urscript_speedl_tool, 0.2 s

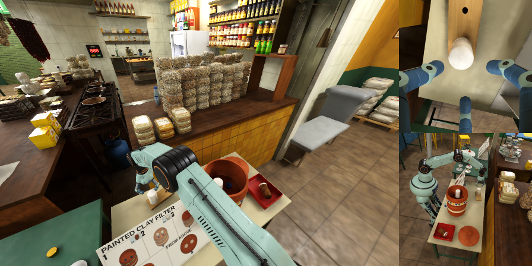R -294 706 453, 1 100 0, 31 0 -95, 65, tips 0 -41 146, 35 20 147, -35 20 147. Base. Camera 889, 0 58 82, 100 0 0

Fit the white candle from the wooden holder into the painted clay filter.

speedl(in_tool([-0.004, -0.006, 0.051, 0.00, 0.00, 0.00]), a=5)
rq_move(154)
set_thumb([0.000, 0.022, 0.000])
set_index([-0.037, -0.020, -0.002])
set_middle([0.032, -0.015, -0.004])
set_base([0.000, 0.000, 0.00])
